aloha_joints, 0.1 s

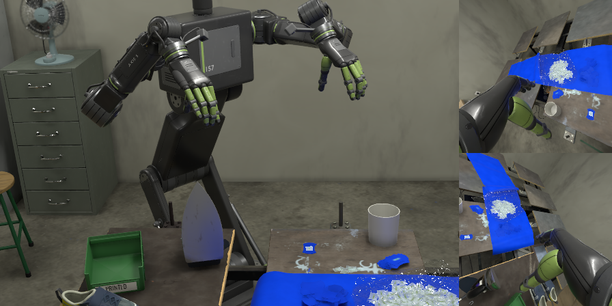R joints 57 57 -18 108 62 -103 25, 484 -364 453, 0 0 -100, 100 0 0, 96, tips 15 -12 123, 21 106 124, 4 106 125, -13 107 122, -28 104 102. L joints 87 9 -61 77 47 -98 55, 593 8 447, 0 0 -100, -100 0 0, 96, tips 15 12 123, 21 -106 124, 4 -106 125, -13 -107 122, -28 -104 102. Torso joints 464. Camera 1731 -1233 943, -74 56 -37, 62 78 -6
[1.517, 0.165, -1.064, 1.352, 0.812, -1.706, 0.951, 1.00, 0.015, 0.012, 0.123, 0.021, -0.106, 0.124, 0.004, -0.106, 0.125, -0.013, -0.107, 0.122, -0.028, -0.104, 0.102, 1.000, 1.003, -0.317, 1.879, 1.084, -1.804, 0.441, 1.00, 0.015, -0.012, 0.123, 0.021, 0.106, 0.124, 0.004, 0.106, 0.125, -0.013, 0.107, 0.122, -0.028, 0.104, 0.102, 0.464]

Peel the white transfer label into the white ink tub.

[1.517, 0.165, -1.064, 1.352, 0.813, -1.706, 0.951, 1.00, 0.015, 0.012, 0.123, 0.019, -0.106, 0.124, 0.004, -0.086, 0.122, -0.013, -0.096, 0.122, -0.028, -0.100, 0.104, 1.001, 1.003, -0.317, 1.878, 1.083, -1.805, 0.441, 1.00, 0.015, -0.012, 0.123, 0.021, 0.106, 0.124, 0.004, 0.106, 0.125, -0.013, 0.107, 0.122, -0.028, 0.104, 0.102, 0.464]
